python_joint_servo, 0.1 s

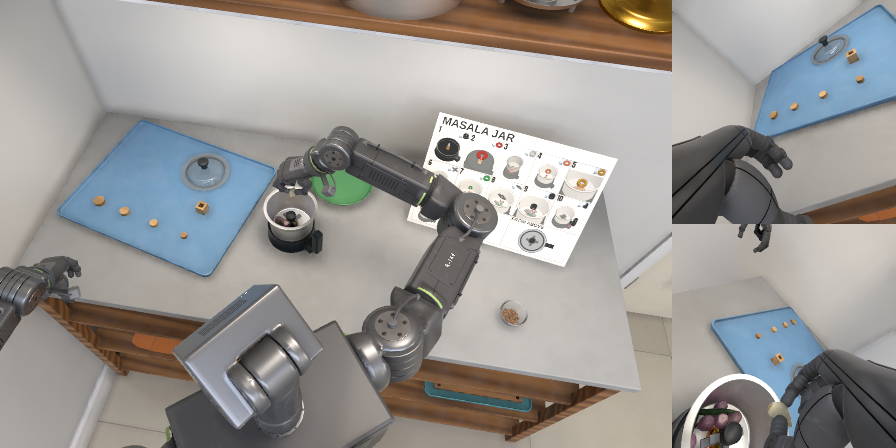R joints 75 67 -66 106 94 -62 -16, 521 -249 178, 7 -1 -100, 62 79 4, 4, tips 14 27 90, 15 49 91, 6 37 54, -9 35 48, -18 34 44. L joints 90 65 -92 109 72 -56 30, 543 254 140, 0 0 -100, -94 33 1, 44, tips 13 -11 105, 20 -68 105, 5 -68 105, -8 -34 55, -18 -33 50. Torso joints 665. Base. Camera -97 34 1082, 46 -31 -83, -49 -87 5
right.servo_j([1.302, 1.175, -1.151, 1.858, 1.638, -1.083, -0.288])
right.gripper.move(0.004)
right.move_thumb(0.014, 0.027, 0.090)
right.move_index(0.015, 0.049, 0.091)
right.move_middle(0.006, 0.037, 0.054)
right.move_ring(-0.009, 0.035, 0.048)
right.move_little(-0.018, 0.034, 0.044)
left.servo_j([1.578, 1.142, -1.601, 1.905, 1.262, -0.972, 0.519])
left.gripper.move(0.044)
left.move_thumb(0.013, -0.011, 0.105)
left.move_index(0.020, -0.068, 0.105)
left.move_middle(0.005, -0.068, 0.105)
left.move_ring(-0.008, -0.034, 0.055)
left.move_little(-0.018, -0.033, 0.050)
torso.move(0.665)
base.move(0.000, 0.000, 0.000)

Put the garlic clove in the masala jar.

right.servo_j([1.223, 1.174, -1.186, 1.914, 1.563, -0.993, -0.235])
right.gripper.move(0.000)
right.move_thumb(0.015, 0.031, 0.088)
right.move_index(0.016, 0.046, 0.090)
right.move_middle(0.006, 0.037, 0.055)
left.gripper.move(0.045)
left.move_index(0.020, -0.067, 0.105)
left.move_little(-0.017, -0.033, 0.050)
